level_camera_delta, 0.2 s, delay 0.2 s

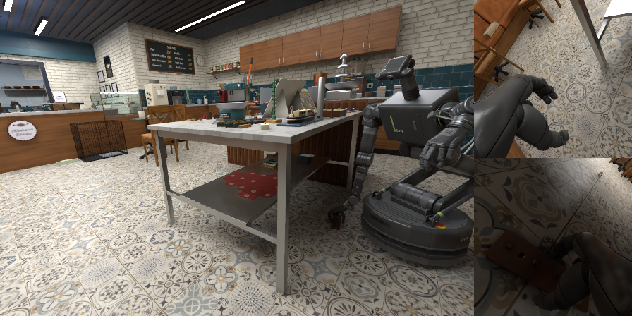R 729 920 1385, -1 100 0, -87 -1 49, 67, tips 15 3 124, 23 83 125, 6 86 125, -10 40 66, -21 39 59. L 699 253 698, 0 100 -1, 96 0 27, 56, tips 15 -11 124, 24 -82 125, 7 -82 125, -10 -40 66, -21 -39 59. Base. Camera 934, -1 27 96, 100 4 0

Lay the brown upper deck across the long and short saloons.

R502501499500500500479t500509500i501500500m500492500l500500500 L500499500500500500501t500500500i500501500m500500500r500500500l500500501 B500500500
